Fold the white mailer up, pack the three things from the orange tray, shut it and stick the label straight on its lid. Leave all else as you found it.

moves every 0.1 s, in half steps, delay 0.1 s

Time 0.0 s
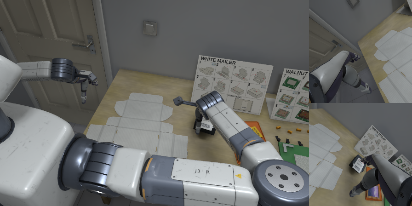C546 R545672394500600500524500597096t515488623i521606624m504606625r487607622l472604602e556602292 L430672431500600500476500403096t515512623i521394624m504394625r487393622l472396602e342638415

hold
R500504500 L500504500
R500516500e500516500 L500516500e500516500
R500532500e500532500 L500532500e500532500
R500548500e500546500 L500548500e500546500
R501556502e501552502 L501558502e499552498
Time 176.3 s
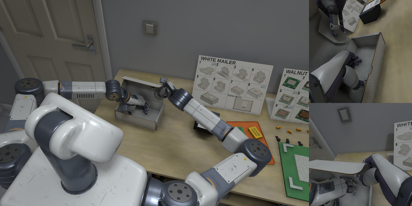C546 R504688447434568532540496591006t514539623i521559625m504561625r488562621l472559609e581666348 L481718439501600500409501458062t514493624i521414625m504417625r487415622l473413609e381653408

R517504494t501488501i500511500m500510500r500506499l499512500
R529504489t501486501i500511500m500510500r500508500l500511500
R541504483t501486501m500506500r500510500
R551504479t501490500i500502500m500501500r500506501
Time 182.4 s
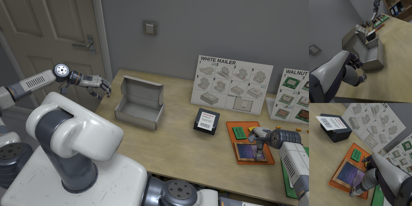C546 R609708387500600500504500600072t515488623i516606624m506544575r490540571l478539561e597643283 L439696449538593503408538492030t515476624i521431626m504430625r487430622l473428609e345654387

R497540502500498500500
R497550502r500500498
R498542501t500503501i500497501r500500499
R499526503502500499500
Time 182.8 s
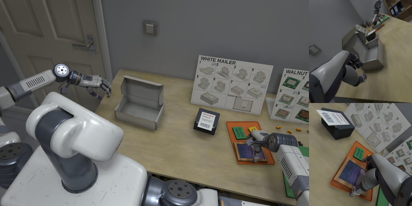C546 R609714387500600499504501600072t515488623i516606624m506544575r490540567l479539560e598644285 L439696449538593503408538492030t515476624i521431626m504430625r487430622l473428609e345654387

R499514503
R500508504
R500510504
R500510504
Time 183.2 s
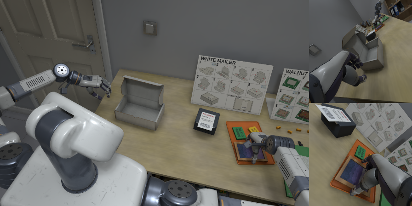C546 R608717388500600500504500600069t515490624i516603625m506544575r490540566l479539560e598645286 L439696449538593503408538492030t515476624i521431626m504430625r487430622l473428609e345654387

Ri499499500
hold
Rt500502501
Rt500501500i500498501
Rt500499500i500492501
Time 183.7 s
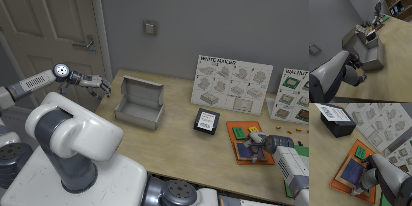C546 R608718388500600500504500600069t515490624i515602625m506544575r490540566l479539560e598646287 L439696449538593503408538492030t515476624i521431626m504430625r487430622l473428609e345654387

Ri500493501
Rt500503501i500498500
Rt500513503i500496501m500500498r500500499l500500499
Rt500522504i500488502m500500497r500500497l500500497
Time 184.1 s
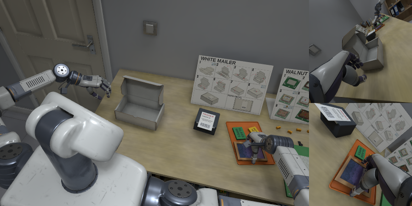C546 R608718388500600500504500600067t515488623i515597625m506544575r490540566l479539560e598646287 L439696449538593503408538492030t515476624i521431626m504430625r487430622l473428609e345654387

Rt501526504i501481503m500500497l501500497
Rm500500497r500500497
Ri501481502m500500497r500500497l501501497
Rm500500497
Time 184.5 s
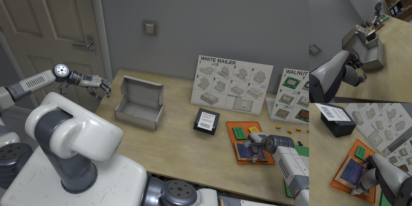C546 R609718388500600499504501600064t515491624i515596626m506544571r490540563l479539557e598646287 L439696449538593503408538492030t515476624i521431626m504430625r487430622l473428609e345654387

Rm500500497r500500497l500500498
Rm500500497r500500497l500500498
R500504500
R500502500m500500497r500501497l500501498
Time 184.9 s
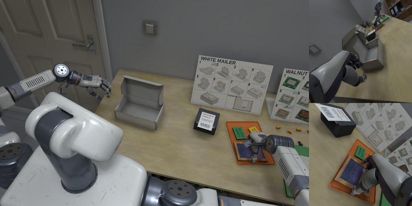C546 R609718388500600499504501600064t515491624i515595626m506544567r490540560l479540553e598646287 L439696449538593503408538492030t515476624i521431626m504430625r487430622l473428609e345654387

R500498500
R500496500m501500497
R500488500t501525503m500501498r500501499l500501499
R500472500
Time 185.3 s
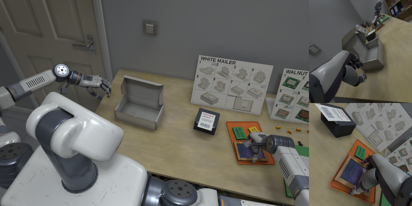C546 R609717388500600500504500600063t515492624i515596626m506544563r490541557l478541552e598645286 L439696449537593503408538492030t515476624i521431626m504430625r487430622l473428609e345654387

R500456500
R500448500t500523503i500479502r499501499
R500452500
R500470500
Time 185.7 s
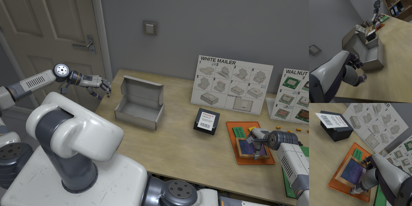C546 R609710388500600500504500600063t516493625i515597626m506545563r490542556l478541551e598644285 L439696449538593503408538492030t515476624i521431626m504430625r487430622l473428609e345654387

hold
hold
R482466505
R460436509
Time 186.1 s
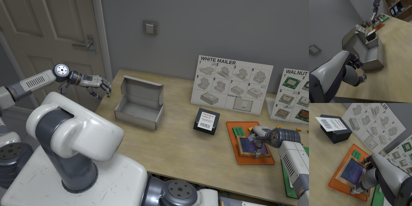C546 R609707388500600500504500600063t516493625i514597626m506545563r490542556l478542551e598644284 L439696449538593503408538492030t515476624i521431626m504430625r487430622l473428609e345654387

R436426512500502500500
R421444514500504500500
R407468519500506500500
R397486521499506503500
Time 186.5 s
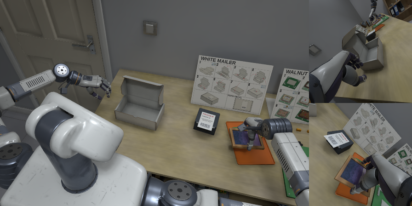C546 R593694391500600500506500600063t516493625i514597626m506545563r490542556l478542551e598643285 L439696449538593503408538492030t515476624i521431626m504430625r487430622l473428609e345654387

R390496520501508502500
R385500521500508500500
R382500520500508500500e508514557
R382498520498508501500t499522503i502479502r500501499e506514569
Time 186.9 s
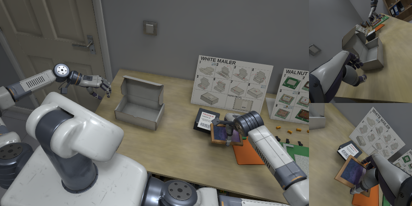C546 R574694394500600500511500599063t516493625i514597626m506545563r490542556l478542551e598645290 L439696449537593503408538492030t515476624i521431626m504430625r487430622l473428609e345654387

R385498521500508500500e503514579
R385498521500508500500
R385498521500508500500
R385498521499508503500
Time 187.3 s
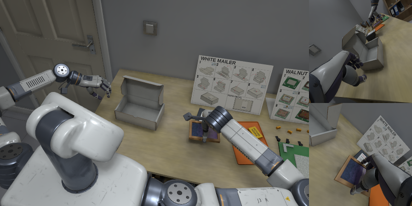C546 R552694398500600500516500599063t514493624i516597626m506545563r490543556l478542551e599648305 L439696449537593503408538492030t515476624i521431626m504430625r487430622l473428609e345654387

R384500522499508503500
R386500522500508500500e464520622 L500500500
R388500526500508500500e450518627
R389498530500508500500t502523503e438516627
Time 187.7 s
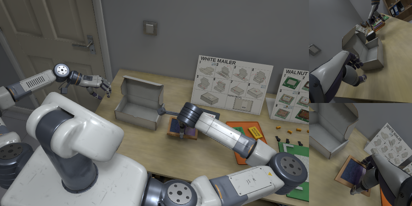C546 R529694403500600500521500598063t514493624i516597626m506545563r490543556l478542551e594653328 L439696449537593503408538492030t515476624i521431626m504430625r487430622l473428609e345654387

R390500536500508500500e429514623
R393502540500508500500e418512616
R393504544500508500500e412508608
R394502546500508500500
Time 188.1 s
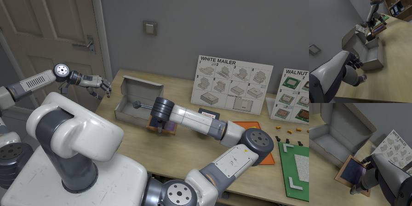C546 R508694410500600500527500596063t515493625i516597626m506545563r490543556l478542551e581656352 L439696449537593503408538492030t515476624i521431626m504430625r487430622l473428609e345654387

R394502546500506500500
R397500547500506500500
R416504554500506500500
R439506560e430496542
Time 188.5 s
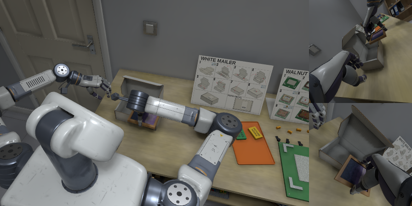C546 R487695419500600500531500595063t516493625i516597626m506545563r490543556l478542551e561658370 L439696449537593503408538492030t515476624i521431626m504430625r487430622l473428609e345654387

R471510566501502502500e458492524
R494510568503502501500
R510514572
R515512571
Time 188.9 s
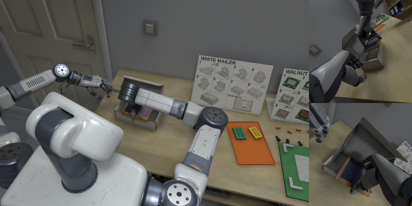C546 R482697432500600500533500594063t516493625i516597626m506545563r490543556l478542551e551657376 L439696449537593503408538492030t515476624i521431626m504430625r487430622l473428609e345654387

R511508547
hold
R501498502
hold
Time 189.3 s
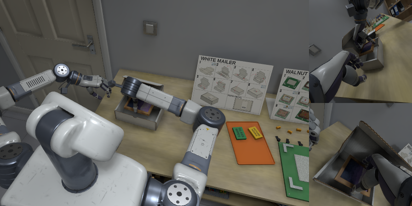C546 R483699440500600500533500594063t516493625i516597626m506545563r490543556l478542551e549658377 L439696449538593503408538492030t515476624i521431626m504430625r487430622l473428609e345654387

hold
R500516500
R499532498
R499544498
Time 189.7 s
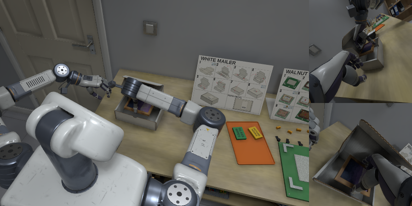C546 R484702440500600500533500594063t516493625i516597626m506545563r490543556l478542551e549659377 L439696449538593503408538492030t515476624i521431626m504430625r487430622l473428609e345654387

R500546500
R501550502
R501550502e500518496
R500542500
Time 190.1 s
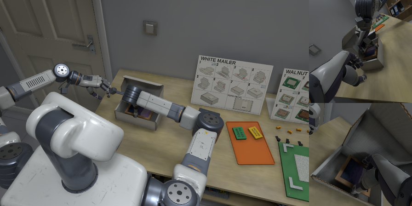C546 R484710441500600500533500594063t516493625i516597626m506545563r490543556l478542551e549663376 L439696449538593503408538492030t515476624i521431626m504430625r487430622l473428609e345654387

R500532500t502522503i500478502
R500524500
R500518500
R500512500
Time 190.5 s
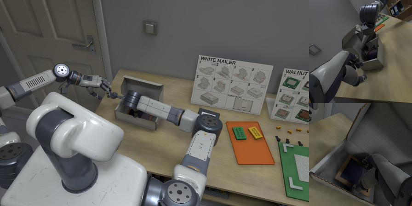C546 R484716441500600501533500594063t517493625i515597626m506545563r490543556l478542551e548666375 L439696449538593503408538492030t515476624i521431626m504430625r487430622l473428609e345654387

Rt500516503i500484502
Rt500505501i500495501
Rt500499500i500501500
Rt500498500i500502500
hold
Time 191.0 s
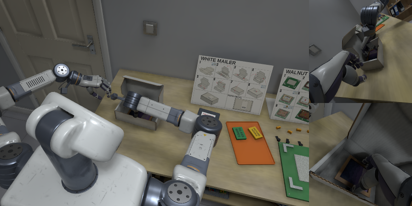C546 R484718441500600500533500594066t517491624i515599626m506545563r490543556l478542551e548667375 L439696449538593503408538492030t515476624i521431626m504430625r487430622l473428609e345654387

hold
hold
hold
R500478500
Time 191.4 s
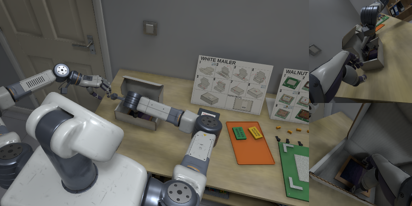C546 R484717441500600501533500594067t517490624i515600626m506545563r490543556l478542551e548667375 L439696449538593503408538492030t515476624i521431626m504430625r487430622l473428609e345654387

R499452498502500499500t498508501i500498500m500499511r500498510l501498509
R498424497505500497500
R497416488508500495500i500498499e505456508
R500424462508500497500t499504500i500497500m500500503e517462501
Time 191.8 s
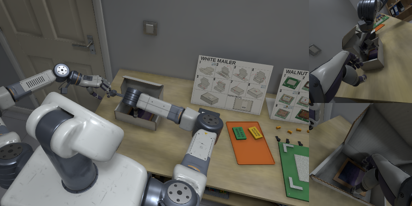C546 R484710440501600502533498594059t516496625i515597626m506544571r490541563l479539558e549664376 L439696449538593503408538492030t515476624i521431626m504430625r487430622l473428609e345654387

R504446431506500498500t500501500e528476492
R514464410502500499500t500512501i501488502m500500499r500500499l500500499e539490483
R529472408499496498500t500501500i500498500m500500501r500500501l500499500e548492474
R551480420496486500500t500508501i500493501m500500499r500500499l500500499e574492456
